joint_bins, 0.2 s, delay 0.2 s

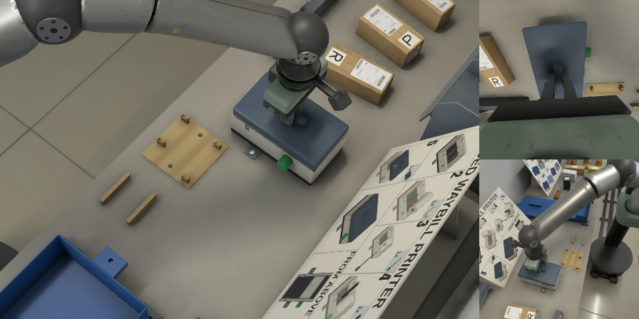R joints 36 58 -9 57 11 63 45, 576 -442 96, 7 0 -100, -100 0 -7, 15. Torso joints 471. Base. Camera -92 -783 1245, 41 27 -87, 62 -78 5

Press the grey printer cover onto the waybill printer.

125 133 126 120 125 135 132 0 128 128 128 128
